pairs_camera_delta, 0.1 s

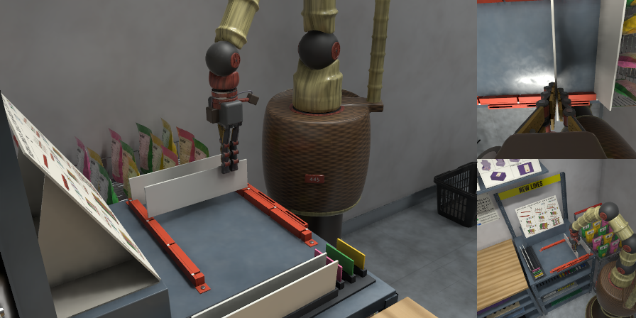R -28 15 1180, 3 91 40, -53 -33 78, 3. Base. Camera 600, -3 -92 -40

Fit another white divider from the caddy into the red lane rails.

position x=+1 y=+1 z=+2 rotation rx=-0.1 ry=-0.1 rz=+0.1 grip=-3 | base forward=+0 left=+0 turn_left=+0.0
